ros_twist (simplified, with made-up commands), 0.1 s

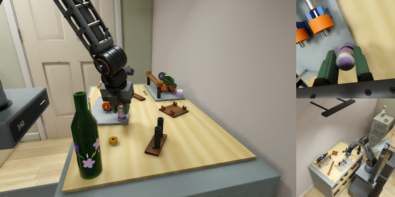R 473 10 67, 14 31 -94, 92 -39 0, 30. Base. Camera 444 -528 317, 21 90 -37, 97 -22 1

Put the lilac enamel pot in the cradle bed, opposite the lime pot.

twist: {linear: {x: -0.001, y: 0.000, z: -0.015}, angular: {x: 0.00, y: 0.00, z: 0.00}}
gripper: {position: 0.027}
cmd_vel: {linear: {x: 0.000, y: 0.000}, angular: {z: 0.00}}
